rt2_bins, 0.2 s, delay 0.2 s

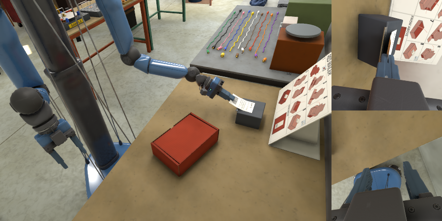R 364 -268 223, 33 3 -94, -4 -100 -5, 60. L 594 418 104, 89 19 -42, 41 8 91, 0. Base. Camera 890 -355 763, -52 53 -67, 77 63 -9

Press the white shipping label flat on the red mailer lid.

0 142 150 122 125 130 158 117 111 123 147 128 128 126 255 128 128 128
